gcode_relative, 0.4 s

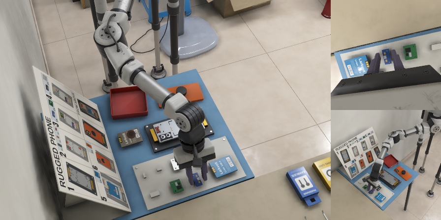R 956 -79 29, 37 0 -93, 0 -100 0, 32. Camera 1444 -333 1126, -56 18 -81, 34 94 -2

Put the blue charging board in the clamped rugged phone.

G91 G1 X0.0 Y0.0 Z0.0 A0.0 B0.0 C-0.5 S15.8
